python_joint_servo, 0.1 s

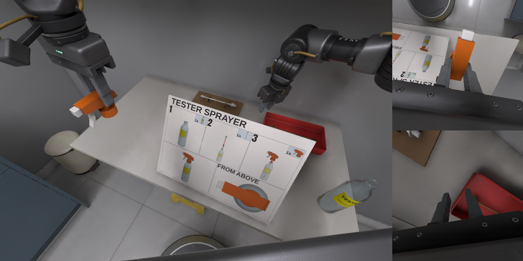R joints 100 37 -112 78 -72 7 -64, 623 -357 103, 11 0 -99, 27 -96 3, 29. L joints 142 24 -110 115 -71 44 146, 424 165 366, 0 0 -100, 56 83 0, 23. Torso joints 760. Base. Camera 127 -7 591, 63 -6 -77, -10 -100 0
right.servo_j([1.753, 0.651, -1.946, 1.359, -1.253, 0.124, -1.124])
right.gripper.move(0.029)
left.servo_j([2.486, 0.413, -1.927, 2.015, -1.241, 0.766, 2.552])
left.gripper.move(0.023)
torso.move(0.760)
base.move(0.000, 0.000, 0.000)

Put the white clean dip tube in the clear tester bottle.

right.servo_j([1.745, 0.610, -1.937, 1.356, -1.241, 0.072, -0.604])
right.gripper.move(0.033)
left.servo_j([2.486, 0.413, -1.927, 2.016, -1.240, 0.766, 2.553])
left.gripper.move(0.013)
